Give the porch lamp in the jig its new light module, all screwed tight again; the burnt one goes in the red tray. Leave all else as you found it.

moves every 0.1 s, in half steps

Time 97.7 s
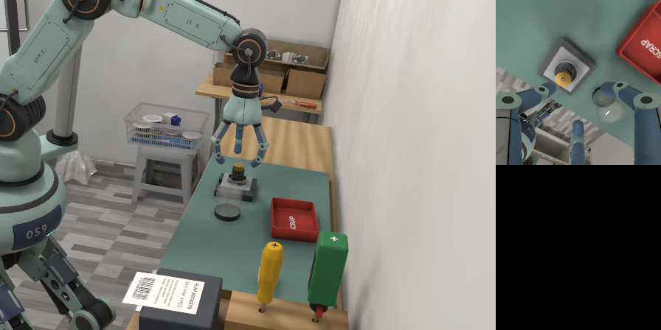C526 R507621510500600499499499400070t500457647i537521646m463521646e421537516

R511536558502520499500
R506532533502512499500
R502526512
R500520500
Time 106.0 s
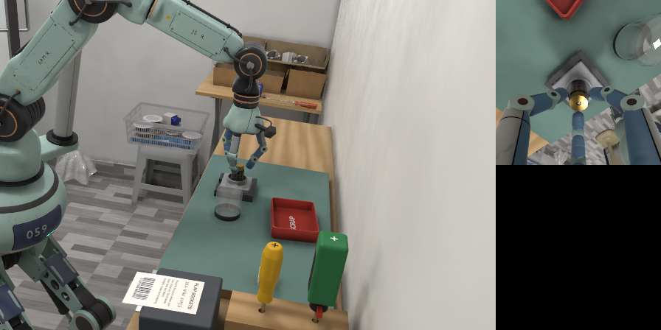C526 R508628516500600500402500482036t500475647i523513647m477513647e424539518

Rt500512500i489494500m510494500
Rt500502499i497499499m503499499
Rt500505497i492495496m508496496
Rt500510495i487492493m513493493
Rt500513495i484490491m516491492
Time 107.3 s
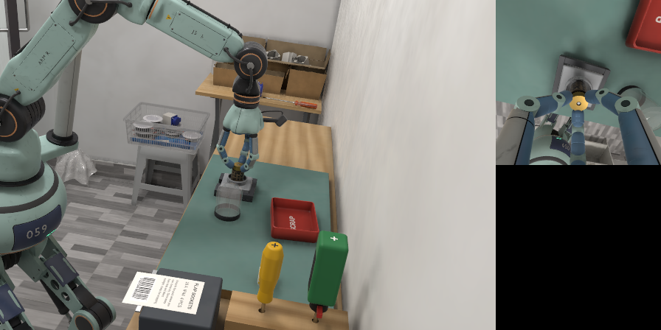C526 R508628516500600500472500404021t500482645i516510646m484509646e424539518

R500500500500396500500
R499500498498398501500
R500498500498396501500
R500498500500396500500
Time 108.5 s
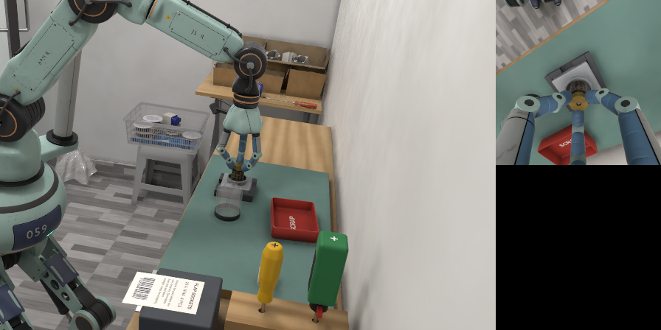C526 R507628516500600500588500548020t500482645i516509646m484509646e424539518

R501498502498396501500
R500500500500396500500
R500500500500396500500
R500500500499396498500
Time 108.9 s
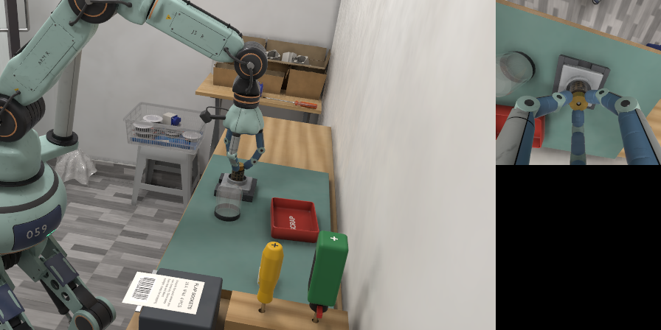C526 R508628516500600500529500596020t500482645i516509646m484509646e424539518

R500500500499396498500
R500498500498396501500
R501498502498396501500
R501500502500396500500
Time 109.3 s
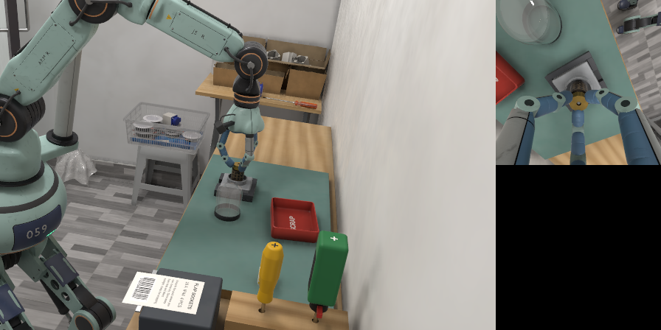C526 R508628516500600500453500588020t500482645i516510646m484509646e424539518

R498500501500396500500m516494492
R498500501498398501500
R498498501498404501500
R500500500500440500500
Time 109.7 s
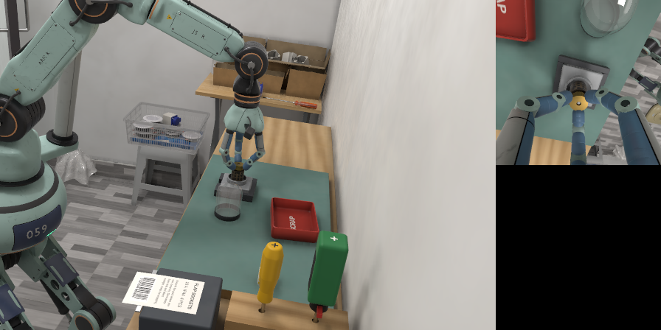C526 R508628516499600500405500532020t500482646i516509646m484509646e424539518

hold
hold
R498498501500500500500
Rt500508496i488494494m512494494
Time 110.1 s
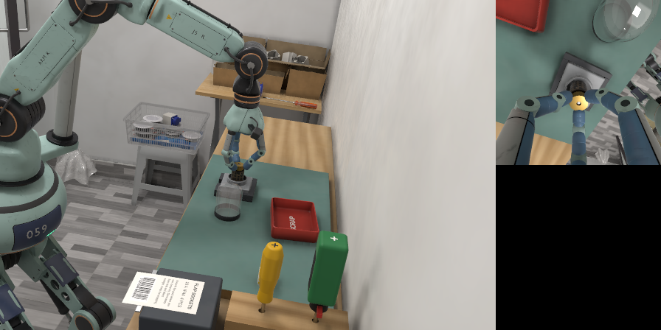C526 R508628516500600500403500522020t500482646i516509646m485510646e424539518

Rt500503499i496498498m504498498
R500500500t500499500i501501500m499500500
R500500500500504500500t500497500i502502500m497502500
R500500500500516500500t500495500i504502500m496503500
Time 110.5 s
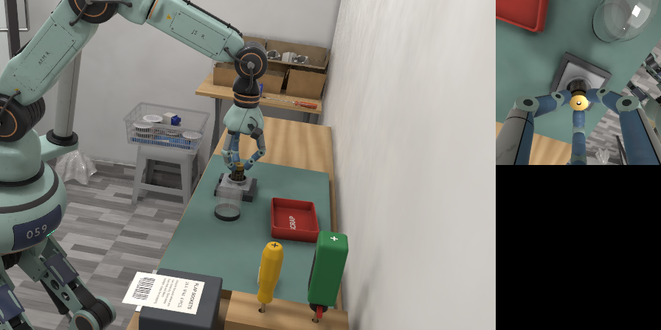C526 R508628516500600500403500523025t500480646i518510646m483511646e424539518

R500500500500552500500i503502500
R500500500500590500500m497501500
R500500500502608499500t500498500i502501500m497500500
R500500500502610499500i501501500
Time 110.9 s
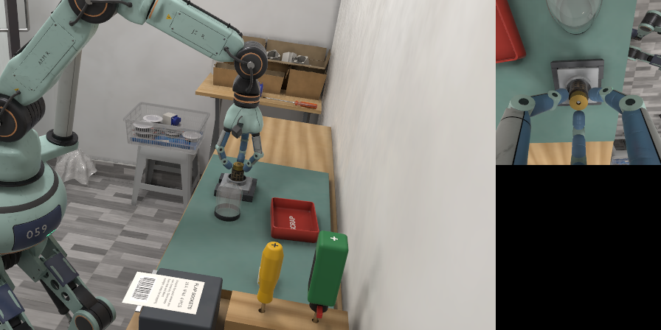C526 R508628516500600500431500573033t500476646i522512646m479513646e424539518

R500500500500610500500
R500500500500608500500t500499500
R500500500500610500500t500499501m499501501
R500500500502610499500
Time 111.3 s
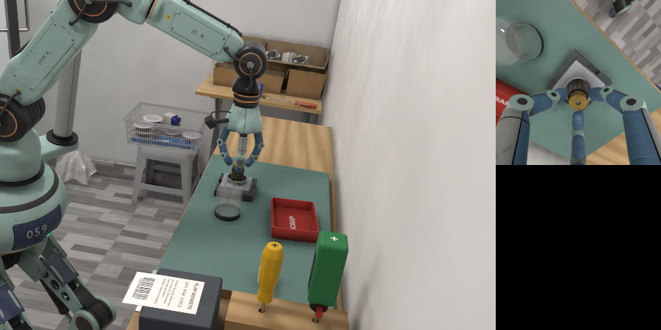C526 R507628516500600500508500600035t500474646i522512646m478513646e424539518

R500500500502608499500
R500500500500612500500
R500500500500612500500
R502500499502610499500
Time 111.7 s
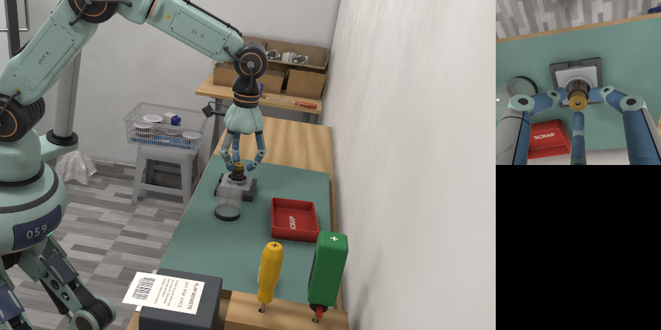C526 R508628516500600499579500562036t500474647i522512646m477513647e424539518

R500500500502610499500
R500500500502610499500
R500500500502610499500
R500500500502610499500
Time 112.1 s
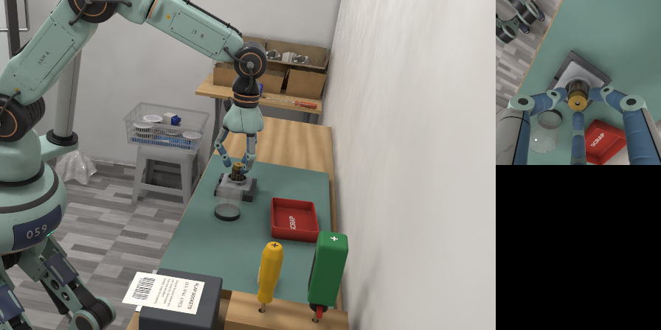C526 R508628516500600500599500484036t500474647i522512646m477513647e424539518

R500500500503612500500
R500500500503610500500
R500500500500610500500
R500500500500610500500
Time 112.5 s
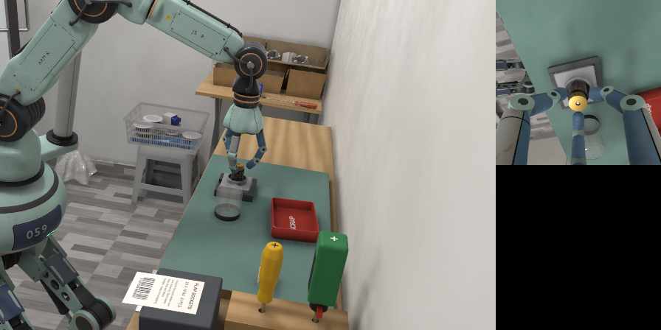C526 R508628516500600500555500416036t500474647i522513646m477513647e424539518

R500500500500610500500
R500500500502610499500
R500500500502610499500
R499500498500612500500
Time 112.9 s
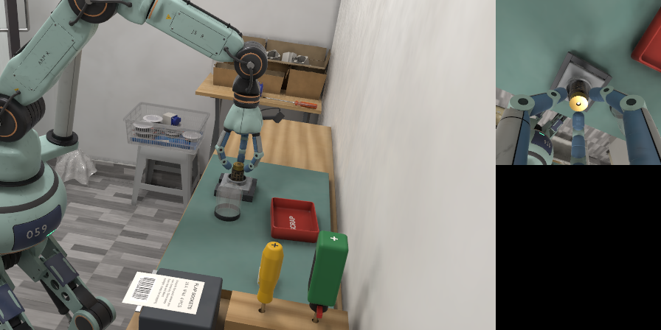C526 R508628516500600500474500403036t500474647i522513646m477513647e424539518

R500500500500610500500
R500500500500610500500
R500500500502610499500
R500500500502604499500
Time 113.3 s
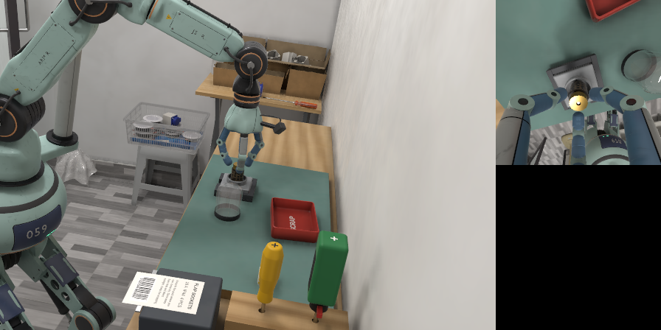C526 R508628516500600500412500453036t500474647i522513646m477513647e424539518

R500500500500566500500
hold
hold
hold
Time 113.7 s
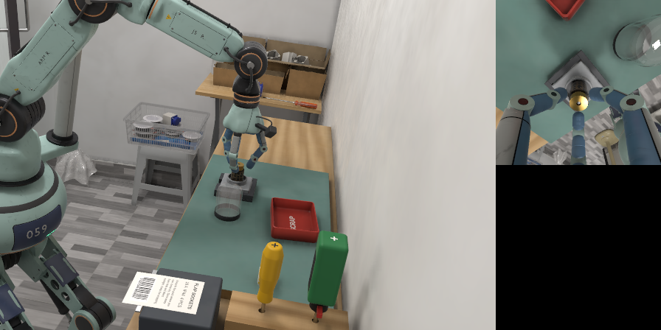C526 R508628516500600500402500481036t500474647i522512646m477513647e424539518

Rt500512500i490494500m511494500
Rt500504498i496498498m505497498
Rt500504500i497499500m504498500
Rt500501500m501499500
Rt500507498i493496497m508495497
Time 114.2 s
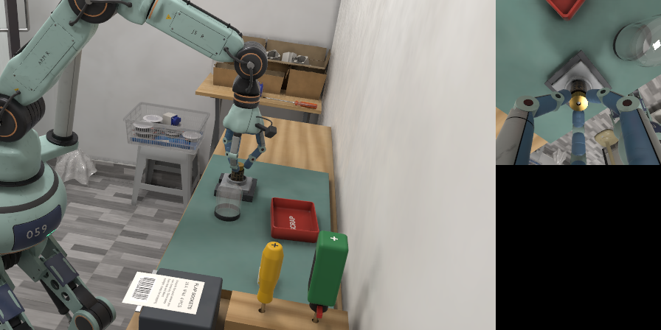C526 R508628516500600500402500480024t500481647i518510646m483510647e424539518

Rt500511495i487492494m514492493
Rt500511495i486492493m514492492
hold
R500498500500476500500t500508496i490494495m511494494
R500498500500432500500m511494495
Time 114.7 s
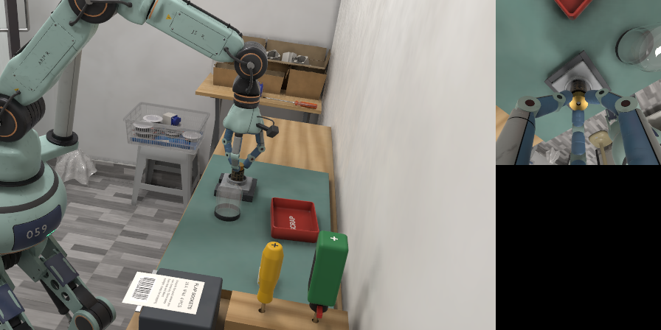C526 R508628516500600500406500467020t500482646i516509646m484509646e424539518

R500498500500400500500
R500498500500390500500t500509496i489493495m512494494
R500498500498388501500t500510496i488492494m514493493
R500498500497388500500t500512495i486491493m515492492
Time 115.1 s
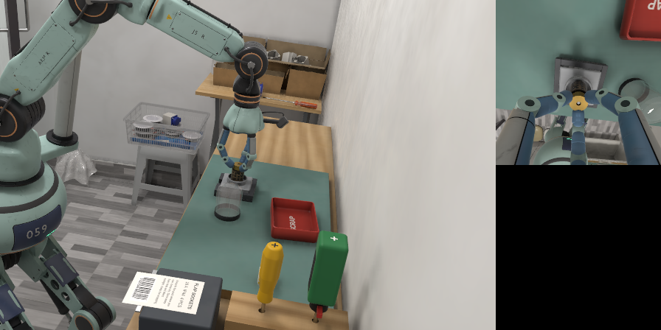C526 R508628516500600500460500408020t500482646i516509646m484509646e424539518

R500500500500388500500i485491492m516491491
R500498500500390500500
R500498500500390500500
R500500500498388501500
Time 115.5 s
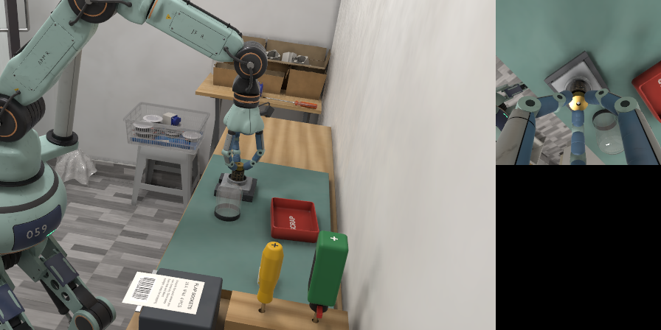C526 R508628516500600500541500409020t500483646i515510646m484509646e424539518

R500500500498388501500
R500498500500388500500
R500498500500388500500
R500498500498388501500
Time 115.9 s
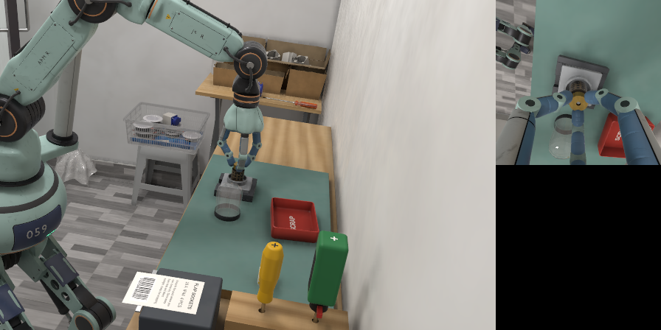C526 R508628516500600500595500470020t500483646i515510646m484509646e424539518

R500500500498390501500
R500500500500388500500
R500498500500388500500t500512494i487490492m517492491
R500498500498388501500
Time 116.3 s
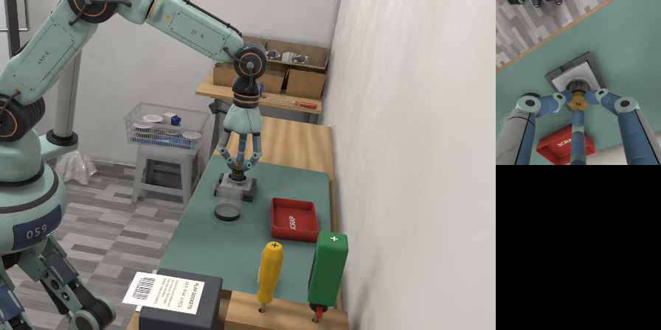C526 R508628516500600500586500551020t500482646i515509646m484509646e424539518

R500500500498388501500
R500500500500390500500
R500498500500390500500
R500498500497388500500
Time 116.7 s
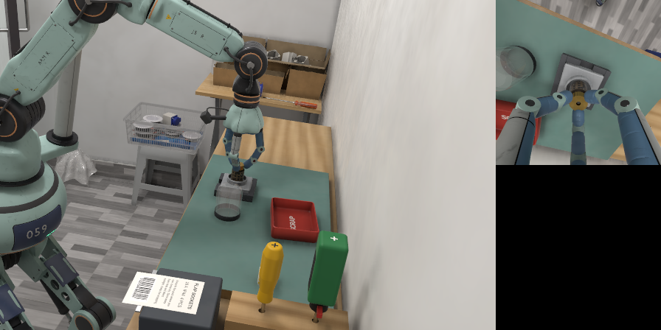C526 R508628516500600500520500598020t500482646i516509646m484509646e424539518

R501500502497388500500
R500498500500390500500
R500498500500390500500
R500500500498390501500
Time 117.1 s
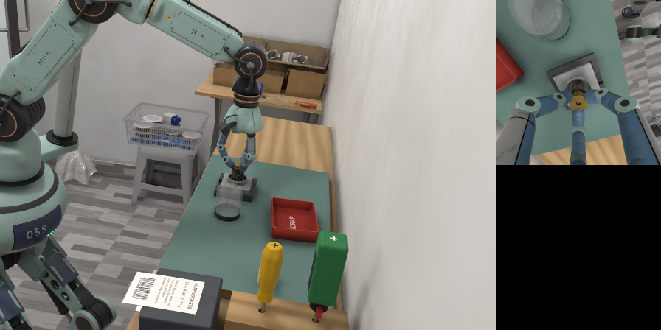C526 R508628516500600500441500581020t500482646i516509646m485509646e424539518

R498498501498388501500
R500498500500388500500
R500500500500414500500
R500500500500460500500i485491492m515492492
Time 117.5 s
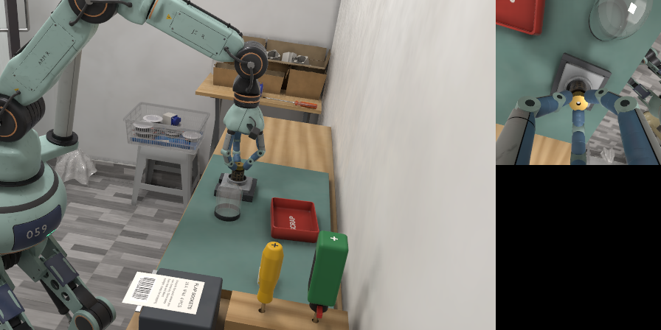C526 R508628516500600500403500524020t500482646i516509646m485509646e424539518

Rt500510495i487493493m513493493
Rt500508497i490494495m510494495
hold
Rt500504499i495497498m505497498
Rt500501500i499500500m501500500
R500500500500502500500t500498500i502501500m498501500
R500500500500506500500t500496499i503502499m497502499
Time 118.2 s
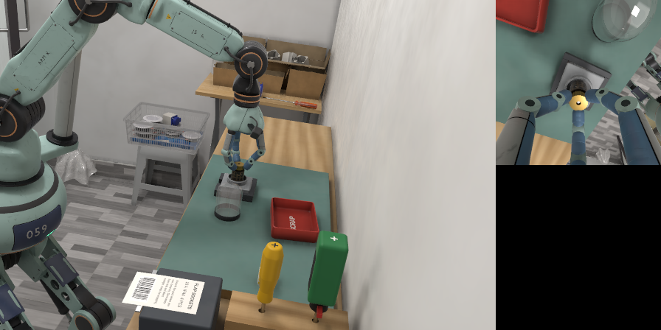C526 R508628516500600500403500524023t500481647i517510647m483510647e424539518

R500500500500532500500t500494499i505503499m495503499
R500500500500574500500t500495500i505503500m495503500
R500500500500600500500i503502501
R500500500502608499500
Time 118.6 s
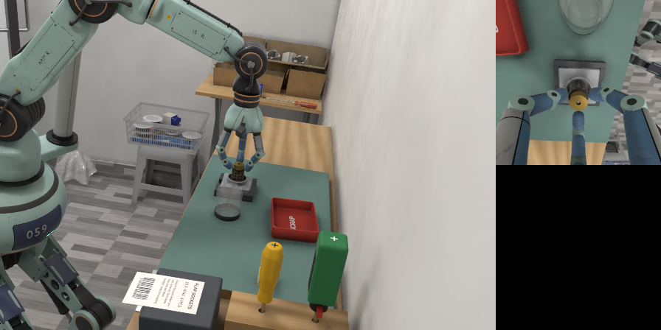C526 R508628516500600500424500565034t500475646i522512646m478513646e424539518

R500500500502610499500
R500500500500610500500
R500500500500610500500
R500500500502610499500
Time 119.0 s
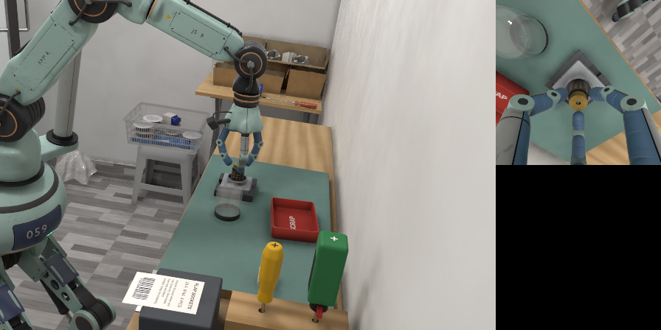C526 R508628516500600500497500600035t500475646i523513647m478513646e424539518

R500500500502610499500
R500500500500610500500
R500500500501610502500
R500500500502612499500
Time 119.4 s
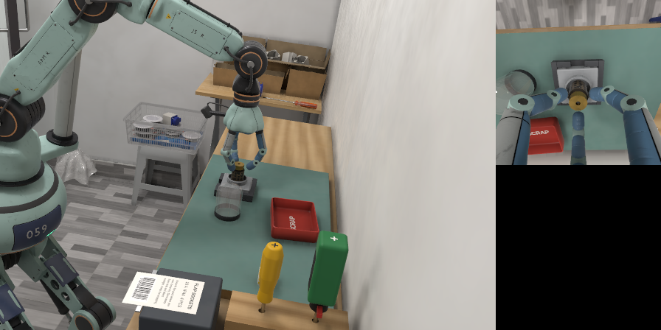C526 R508628516500600500572500570035t500475646i523513647m478513646e424539518

R500500500502612499500t500499500
R500500500502610499500
R500500500502610499500
R500500500500610500500
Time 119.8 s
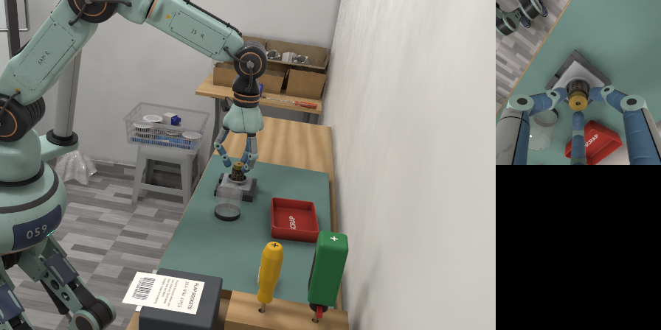C526 R508628516500600500600500494036t500474646i523513647m478513646e423539518

R500500500501612502500
R500500500502610499500
R500500500502608499500
R500500500502610499500
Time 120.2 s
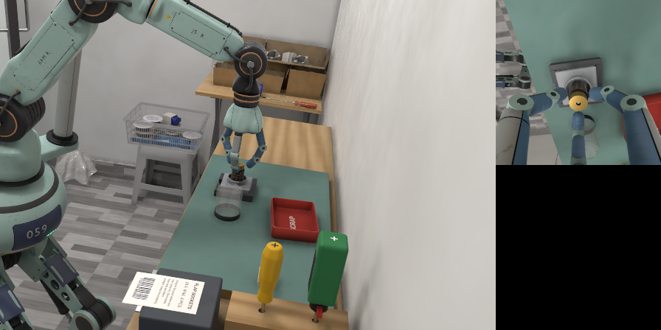C526 R508628516500600500563500422036t500474646i523513647m478513646e424539518

R500500500500612500500
R500500500500610500500
R500500500502608499500
R500500500502610499500
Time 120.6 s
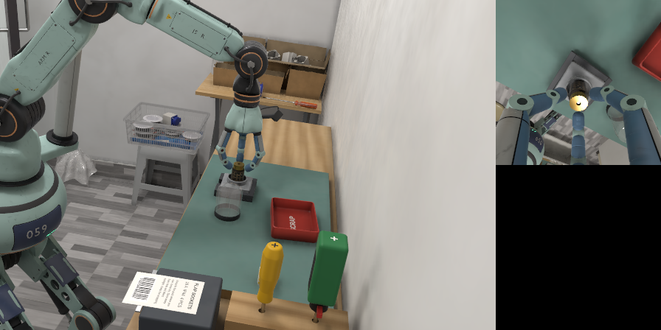C526 R508628516500600500485500401036t500474646i523513647m478513646e424539518

R500500500500612500500
R500500500500610500500
R500500500502610499500
R500500500502610499500
